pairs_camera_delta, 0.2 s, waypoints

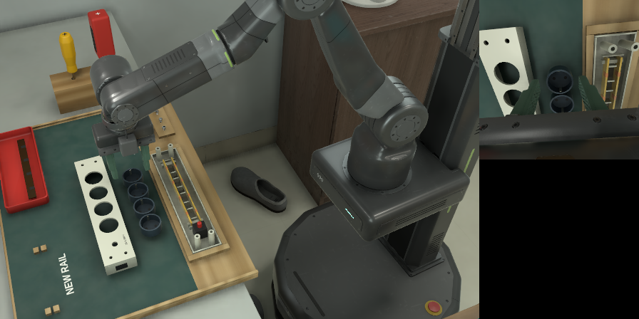R -226 17 1181, -1 70 71, 92 -27 27, 56. Camera 910, 0 -71 -71

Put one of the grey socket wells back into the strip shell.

position x=+0 y=+9 z=+8
